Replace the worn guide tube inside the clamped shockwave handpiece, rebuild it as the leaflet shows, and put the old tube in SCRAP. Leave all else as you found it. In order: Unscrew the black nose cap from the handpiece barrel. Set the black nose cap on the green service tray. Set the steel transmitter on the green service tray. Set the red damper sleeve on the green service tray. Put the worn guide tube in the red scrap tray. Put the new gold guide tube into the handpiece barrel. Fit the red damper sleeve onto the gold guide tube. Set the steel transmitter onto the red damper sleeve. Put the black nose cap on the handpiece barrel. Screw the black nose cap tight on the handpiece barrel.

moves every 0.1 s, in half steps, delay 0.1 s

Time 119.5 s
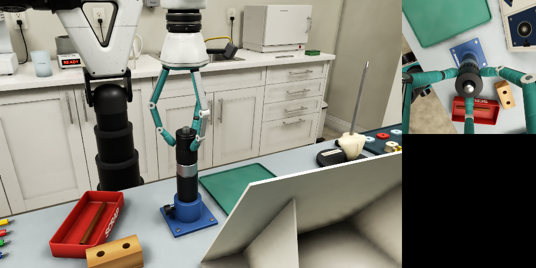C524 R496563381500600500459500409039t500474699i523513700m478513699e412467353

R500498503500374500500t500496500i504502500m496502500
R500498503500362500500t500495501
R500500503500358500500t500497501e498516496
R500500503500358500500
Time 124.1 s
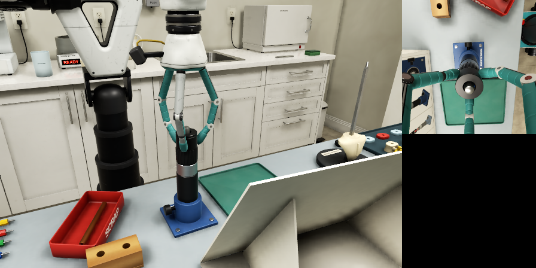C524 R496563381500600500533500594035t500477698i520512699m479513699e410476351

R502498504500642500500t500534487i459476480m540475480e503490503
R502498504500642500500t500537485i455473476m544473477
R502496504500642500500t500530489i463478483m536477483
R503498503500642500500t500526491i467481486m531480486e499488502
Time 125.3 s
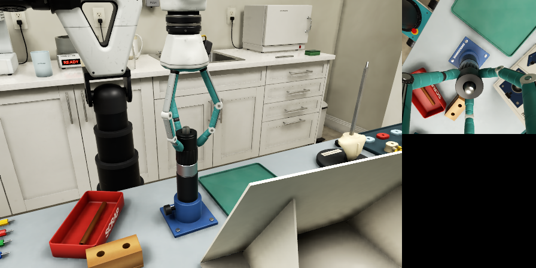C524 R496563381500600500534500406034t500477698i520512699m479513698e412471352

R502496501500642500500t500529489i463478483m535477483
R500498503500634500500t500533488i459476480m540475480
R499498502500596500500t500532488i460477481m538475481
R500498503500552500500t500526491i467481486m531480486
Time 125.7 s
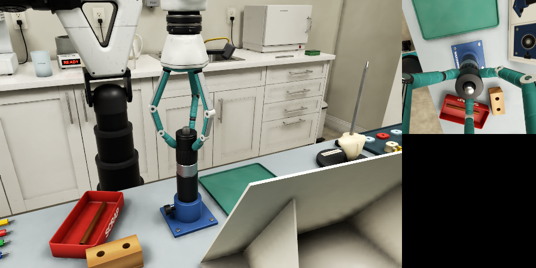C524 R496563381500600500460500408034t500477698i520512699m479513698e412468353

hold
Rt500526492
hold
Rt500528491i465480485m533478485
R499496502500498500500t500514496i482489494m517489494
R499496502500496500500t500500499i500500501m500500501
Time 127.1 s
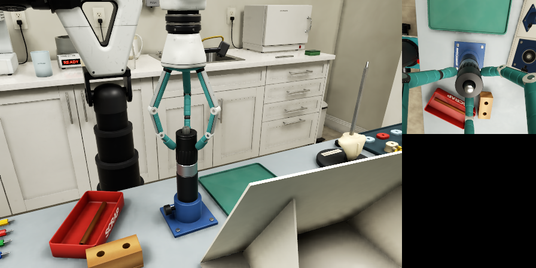C524 R496563381500600500519500402046t500471699i525515699m475515699e411470352

R502500504500358500500t500499501m499501501e500514497
R502498504500358500500t500499501m499500501
R502498501500358500500
R500498503500356500500e495516496
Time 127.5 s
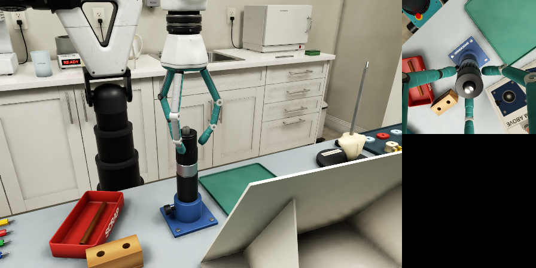C524 R496563381500600500590500456049t500469700i527515699m473516700e411472352

R500500503500356500500
R500498503500358500500e497510497
R500498503500358500500
R502498501500358500500
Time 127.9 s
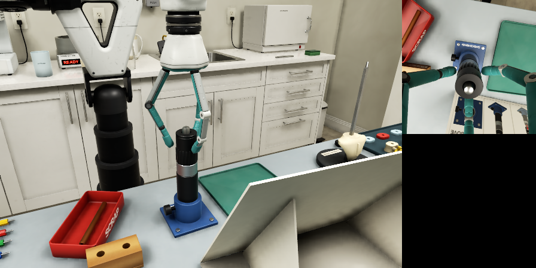C524 R496563381500600500596500527049t500469700i527515699m473515700e411474351

R500500503500358500500e497514497
R502498501498358499500
R500496503497358500500
R502496504497356500500e500504497
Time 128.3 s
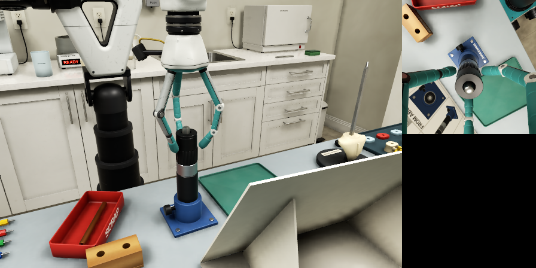C524 R496563381500600500546499589049t500469700i527515699m473515700e410477351

R502498504499356502500
R503500503500358500500
R502498501500358500500
R500498503500358500500e493510497
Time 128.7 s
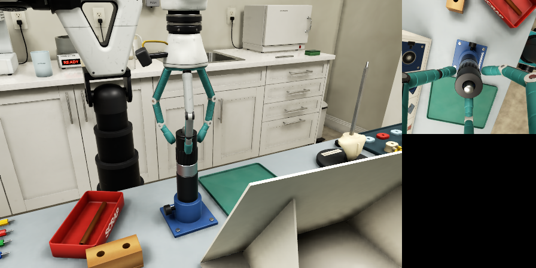C524 R496563381500600500465500594049t500469700i527515699m473515700e411478351

R500498503500358500500
R500498503500358500500e500504500
R500500503500382500500
R500498503500426500500
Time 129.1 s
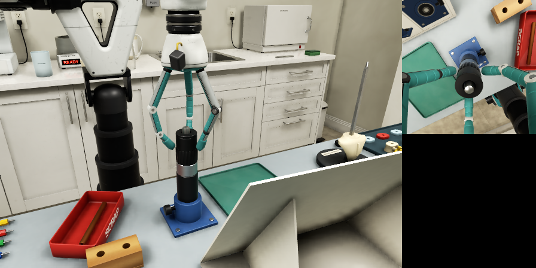C524 R496563381500600500408500539049t500469700i527515699m473515700e410479351

R500498503498466499500
hold
hold
hold
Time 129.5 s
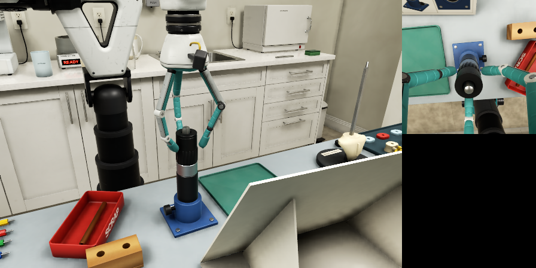C524 R496563381500600500401501516049t500469700i527515699m473515700e410479351

R502498504500504500500t500503500i498499500m503499500
R502498504500506500500t500505500i496498500m505497500
R502498504500508500500t500505500
R502498501500510500500t500505500i496498500m505497500
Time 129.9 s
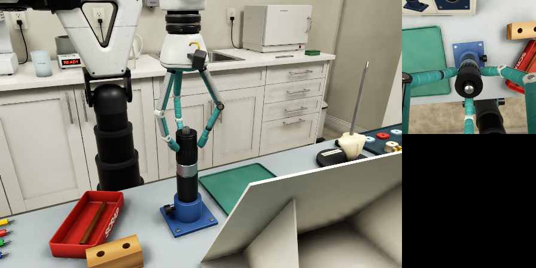C524 R496563381501600500402501519040t500474700i523513699m477513700e410479351

R502498501500510500500t500501500i496498501
R500498503499518502500t500507498i492495498m509495497
R500498503499550502500t500521493i475486490m526484489
R500500503500586500500t500533487i461478481m540476480e502496501
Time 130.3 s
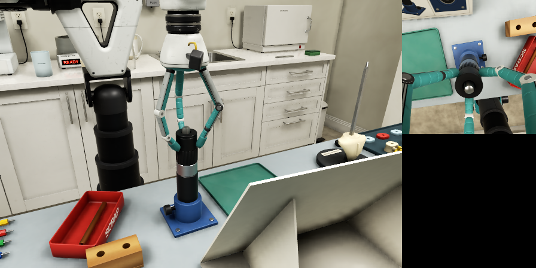C524 R496563381500600500405500530035t500476699i521511699m480513699e411479351

R500498503500614500500t500531488i463480482m537477482
R500498503500626500500t500529489i463481483
R500498503500630500500i462480482m537476482e497490500
R500498503500630500500t500530489i461479482m538475481
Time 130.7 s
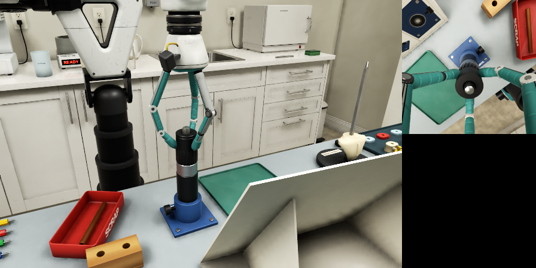C524 R496563381500600500445500584034t500477698i521512699m480513699e411478351

R500498503500630500500
R500498503500630500500
R500498503500630500500e500492500
R500498503500630500500
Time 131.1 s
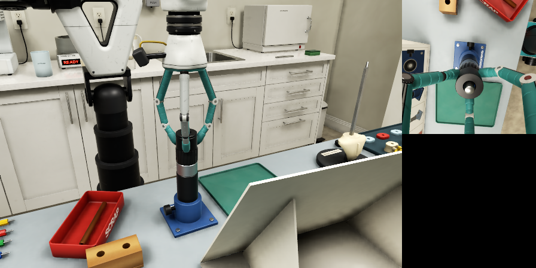C524 R496563381500600500517500598034t500477698i521512699m480513699e411477351

R500498503500630500500
R502498504500630500500e499488502
R502498504500630500500
R502498504500630500500i461480481m538474481
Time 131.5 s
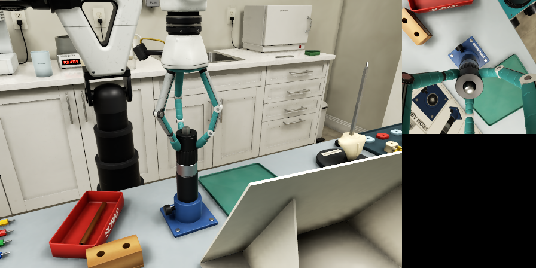C524 R496563381500600500580500560034t500477698i521512699m480513699e411475351

R502498504500630500500
R500498503500630500500e499490502
R500498503500630500500
R500498503500630500500
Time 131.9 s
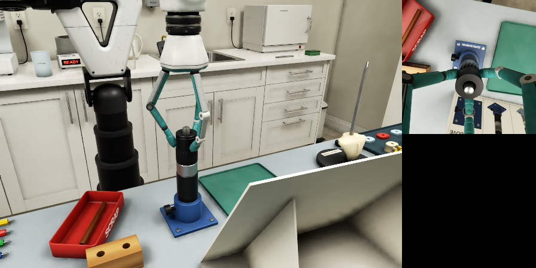C524 R496564381500600500598500480034t500477698i520512699m480512699e411474352

R502498501500630500500
R502498501500628500500e500486503
R502498501500620500500
R502498501500608500500
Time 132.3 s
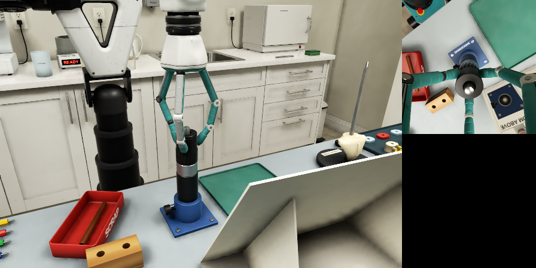C524 R496564381500600500566500425034t500477698i520512699m480512699e411472352

R502496501500592500500
R502496501500578500500i460479481m539474480
R502498501500564500500
R500498503500554500500
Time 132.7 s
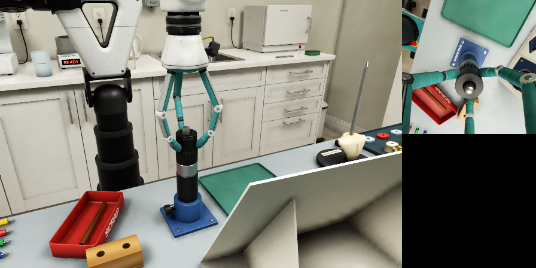C524 R496564381500600500520500402034t500477698i522510699m481513699e411471352

R502496504500540500500i458482481m537472481
R503496503500528500500
R503496503500520500500i456484480m535470481e503492503
R503498503500518500500
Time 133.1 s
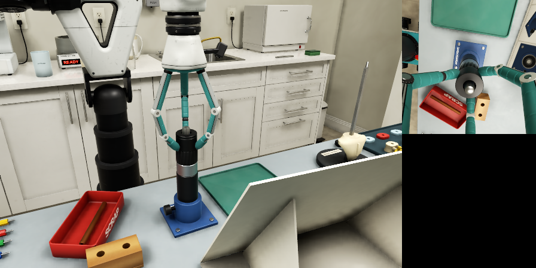C524 R496564381500600500505500400034t500477698i522510699m482514699e411470352

R503498503500518500500i456485480m534470481
R503498503500518500500
R503496503500518500500
R503496503500518500500i456485480m534469481
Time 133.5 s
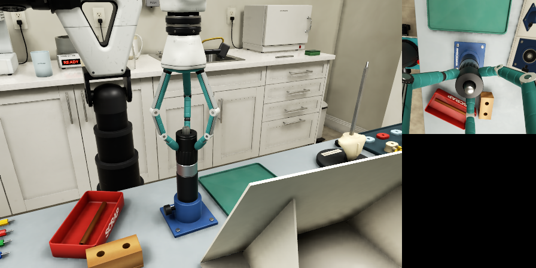C524 R496564381500600500494500400034t500477698i522510699m481514699e412469353

R502496501500518500500
R502496501500518500500i455486480m534468481
R502498501500518500500
R503498503500518500500i454488480m532466481
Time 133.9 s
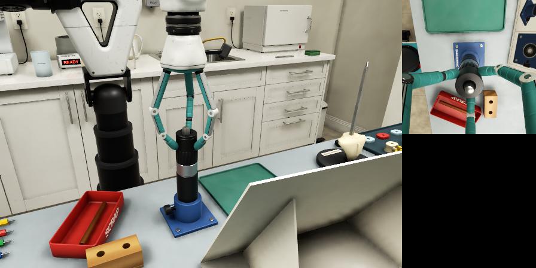C524 R496564381500600500486500401034t500477698i522509699m482515699e412469353

R500498503500500500500
Ri454490480m531464480
hold
hold
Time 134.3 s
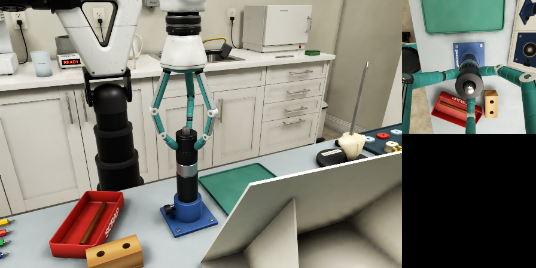C524 R496564381500600500488500401034t500477698i522509699m482514699e411470352

R500498503i454490480m531463480
Rt500529490i456488481m532466481
Rt500514496i479494493m516485493
R500496503t500499500i500500501m500500501
Ri500501500m499500500
R500494503t500499500i500501500m498500500
Rt500499499i500502499m498500499
